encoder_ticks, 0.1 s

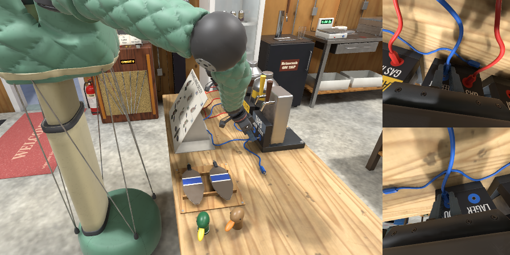R joints 78 43 -124 104 -153 49 -84, 743 -234 68, 51 1 -86, -2 100 0, 15. L joints 79 39 -123 103 -144 46 -82, 739 168 71, 42 -9 -90, -2 99 -11, 15. Torso joints 942. Base. Camera 363 -1093 664, 10 85 -51, 99 -13 -2
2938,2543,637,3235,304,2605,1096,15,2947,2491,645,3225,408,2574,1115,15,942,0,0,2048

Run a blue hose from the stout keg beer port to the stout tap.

2940,2538,638,3226,311,2600,1091,0,2949,2488,645,3215,416,2567,1108,0,942,0,0,2048
